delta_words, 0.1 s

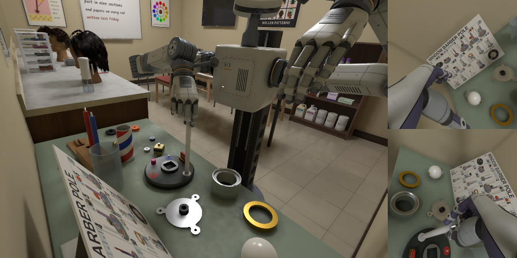R -3 250 561, 0 100 0, 16 0 -99, 0, tips 7 34 124, 24 52 125, 7 45 70, -10 42 61, -22 40 56. L 207 87 367, 0 100 0, 80 0 60, 96, tips 15 12 123, 21 -106 124, 4 -106 125, -13 -107 122, -28 -104 102. Base. Camera 470, 2 44 90, 100 -5 0

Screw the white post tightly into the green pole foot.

R right 0 tipaway 0t514518494i495486493m500500500r500500499l500500500 L right 0
